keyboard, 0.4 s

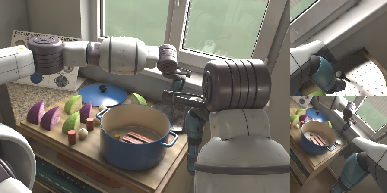R 143 377 462, 0 100 1, 11 -1 99, 119, tips 21 -14 152, 30 130 154, 6 130 154. L 184 541 998, 0 100 0, -48 0 -88, 25, tips 21 -27 153, 22 -90 155, 9 -55 93. Base. Camera 672, 4 48 88, 100 -9 0

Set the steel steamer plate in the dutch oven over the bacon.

L> f5 x3 thumb 0 -5 0 index 0 1 0
